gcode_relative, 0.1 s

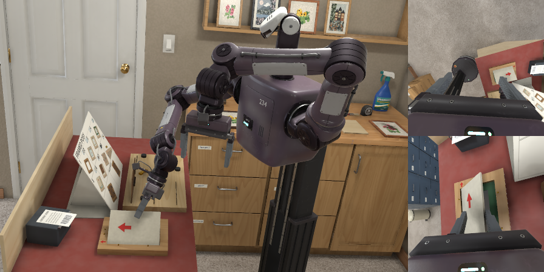R 472 -154 90, 53 16 -83, -38 -83 -41, 42. L 423 181 470, 0 0 -100, 70 -71 0, 110. Base. Camera 985 1108 1020, -47 -78 -41, -88 47 9

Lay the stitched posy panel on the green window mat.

T1 G91 G1 X-1.4 Y-2.4 Z-7.5
